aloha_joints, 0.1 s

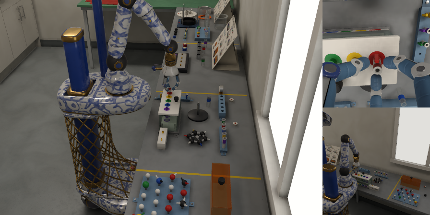R joints -23 8 -16 139 6 35 -56, 339 45 171, -3 2 -100, 53 85 0, 24, tips 0 -20 146, 18 11 146, -17 10 146. Torso joints 582. Base. Camera 520 -1665 1173, -11 83 -55, 99 12 -1
[-0.410, 0.133, -0.286, 2.426, 0.108, 0.617, -0.972, 0.17, 0.000, -0.020, 0.146, 0.018, 0.011, 0.146, -0.017, 0.010, 0.146, 0.582, 0.000, 0.000, 0.000]

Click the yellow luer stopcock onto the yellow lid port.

[-0.413, 0.113, -0.288, 2.420, 0.095, 0.641, -0.959, 0.18, 0.000, -0.019, 0.146, 0.018, 0.011, 0.146, -0.018, 0.010, 0.146, 0.582, 0.000, 0.000, 0.000]
